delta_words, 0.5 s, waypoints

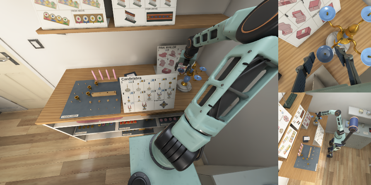R 347 492 611, 16 93 34, 93 -3 -36, 70. Base. Head -7 53. Camera 716, 0 80 60, 100 0 0

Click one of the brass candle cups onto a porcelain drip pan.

R left 51 up 35 near 10 ccw 3 close 19
